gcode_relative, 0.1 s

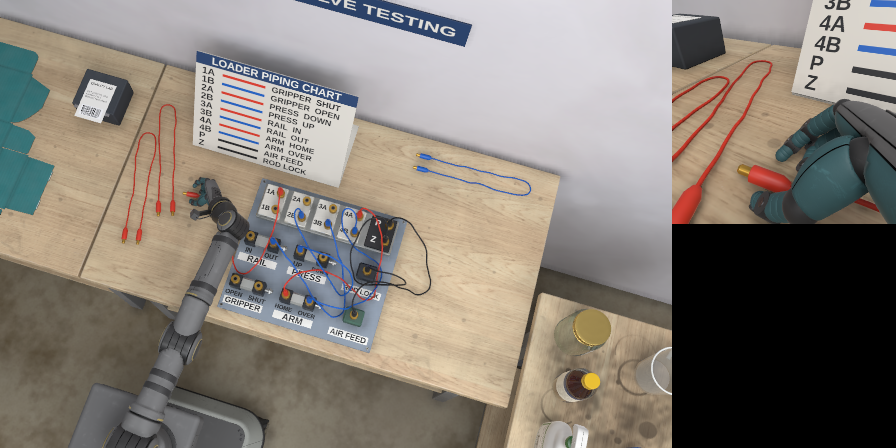R 717 116 6, -10 70 -70, 99 14 0, 20, tips 13 17 104, 13 62 105, 6 37 62. Base. Camera 178 -419 1957, 28 7 -96, 30 -95 2

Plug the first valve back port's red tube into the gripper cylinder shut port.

G91 G1 X-1.4 Y0.3 Z-1.0 A0.0 B0.0 C0.0 S17.1
